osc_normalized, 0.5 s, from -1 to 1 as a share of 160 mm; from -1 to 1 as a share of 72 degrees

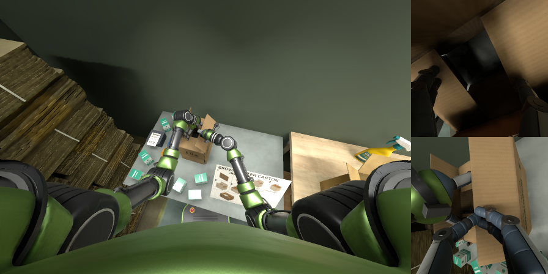R 552 23 296, 54 38 -75, -24 -78 -57, 0, tips 0 -6 145, 12 1 146, -12 2 145. L 607 71 228, 0 1 -100, 62 -79 -1, 126, tips 0 74 146, 12 -74 146, -12 -74 147. Base. Head 0 60. Camera 100 0 1041, 50 0 -87, 0 -100 0

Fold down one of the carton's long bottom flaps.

[0.003, 0.000, -0.054, 0.000, 0.000, 0.000, 1.00, 0.000, -0.022, 0.004, 0.000, 0.027, 0.005, 0.000, 0.015, 0.012, 0.000, 0.000, 0.000, 0.000, 0.000, 0.000, -1.00, 0.000, 0.000, 0.000, 0.000, 0.011, 0.002, 0.000, 0.000, 0.000, 0.000, 0.000, 0.000, 0.000, 0.000]
